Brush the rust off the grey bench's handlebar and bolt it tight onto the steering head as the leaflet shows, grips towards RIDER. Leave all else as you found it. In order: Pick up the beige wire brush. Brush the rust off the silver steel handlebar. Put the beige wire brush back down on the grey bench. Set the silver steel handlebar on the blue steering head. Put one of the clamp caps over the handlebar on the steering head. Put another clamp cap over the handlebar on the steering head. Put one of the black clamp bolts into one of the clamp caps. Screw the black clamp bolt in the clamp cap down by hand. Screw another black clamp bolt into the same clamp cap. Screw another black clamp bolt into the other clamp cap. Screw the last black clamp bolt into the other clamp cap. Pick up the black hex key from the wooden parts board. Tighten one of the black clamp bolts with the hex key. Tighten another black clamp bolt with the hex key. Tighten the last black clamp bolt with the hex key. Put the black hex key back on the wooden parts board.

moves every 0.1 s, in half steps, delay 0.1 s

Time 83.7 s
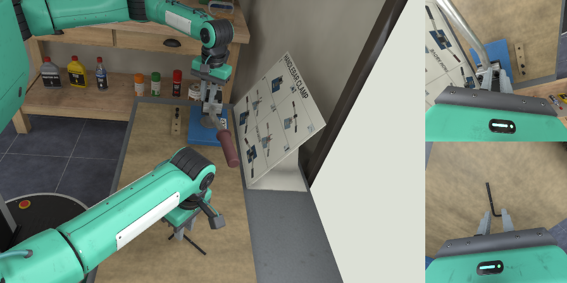C541 R504663354500600500437500422025e440603286 L512637455499600500409499541017e449591523

hold
L495498507
L488498511
L482498492
L479498469
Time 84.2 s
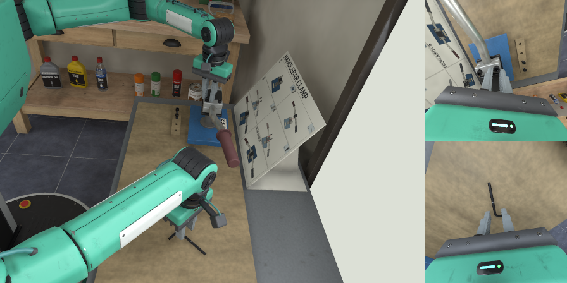C541 R504664354500600500437500422025e440603286 L512637457500600500409500541017e448591524

L488498468
L504496482
L516496510
L517498529
L519498532
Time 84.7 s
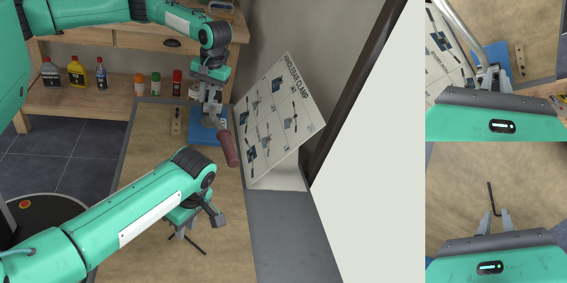C541 R504663354500600500437500422025e439603286 L511637452499600500409499542017e449591522

hold
hold
hold
L497492501499500497503
L495486502
